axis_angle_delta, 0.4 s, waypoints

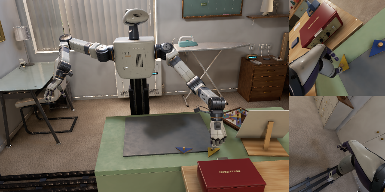R 320 -519 1021, 0 0 -100, 77 -64 0, 96, tips 15 -12 123, 21 106 124, 4 106 125, -13 107 122, -28 104 102. L 692 443 905, -17 -1 -98, -98 1 17, 12, tips 15 -27 124, 15 -66 125, 7 -44 74, -9 -40 66, -21 -39 59. Base. Camera 1745 164 1684, -91 -6 -42, -4 100 -4

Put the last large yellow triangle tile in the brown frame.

right position: 0.0 0.0 0.0
left position: -0.1 0.0 -1.0; rotation: 0.70 -0.72 0.00 0.9; gripper: 1.3; thumb: 0.0 0.0 0.0; index: 0.0 0.0 0.0; middle: 0.0 0.0 -0.1; ring: 0.0 0.0 0.0; little: 0.0 0.0 -0.1
base: 0.0 0.0 0.0
